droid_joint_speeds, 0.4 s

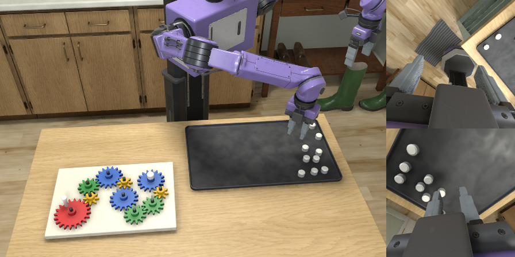R joints 116 19 57 77 -33 -90 147, 572 -101 972, -1 -1 -100, -96 -27 1, 33. L joints 147 20 30 78 -3 -96 53, 556 211 1125, 0 0 -100, 0 -100 0, 94. Torso joints 731. Base. Camera 1094 -1007 1912, -55 48 -68, 66 75 -1

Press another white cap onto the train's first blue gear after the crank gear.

[-0.23, -0.26, -0.07, -0.28, -0.07, 0.18, -0.09, 0.65, 0.00, 0.00, 0.00, 0.01, 0.00, 0.00, 0.00, 0.00, 0.000, 0.000, 0.000, 0.000]
